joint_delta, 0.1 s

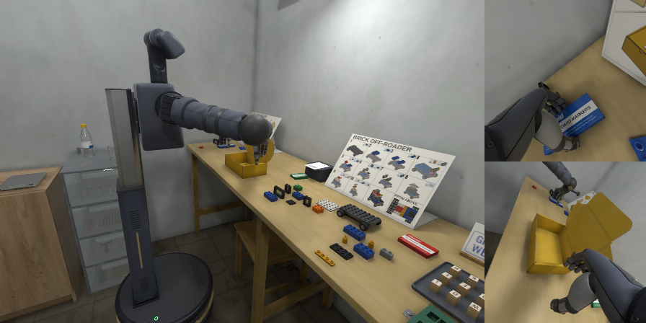R joints 79 61 -91 117 84 -41 -6, 475 -145 127, 4 8 -100, 49 87 9, 70, tips 15 4 125, 21 89 126, 4 89 125, -13 90 122, -28 91 108. L joints 56 40 -49 44 23 -85 94, 609 569 15, 0 1 -100, 6 -100 -1, 58, tips 15 -5 125, 21 -77 126, 4 -77 125, -13 -76 122, -28 -67 109. Torso joints 768. Base. Camera -94 -1082 477, 44 84 -32, 89 -45 3

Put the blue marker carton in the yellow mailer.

R500499500499500499500501t500500500i500500500m500500500r500500500l500500500 L500502502504504497496497t500500500i500506500m500500500r500500500l501505500 B500500500
